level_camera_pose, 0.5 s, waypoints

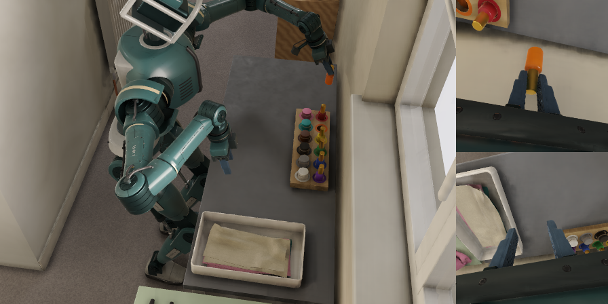R 2 1197 1023, 21 98 -2, 10 0 100, 46. L 373 1232 1502, 46 88 -8, 18 0 98, 16. Base. Camera 1399, 0 75 67, 100 0 0
R500799506521598498510500600046 L593808625546588492518500598016 B500500500

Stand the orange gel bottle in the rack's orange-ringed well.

L584810587544588483536500593000
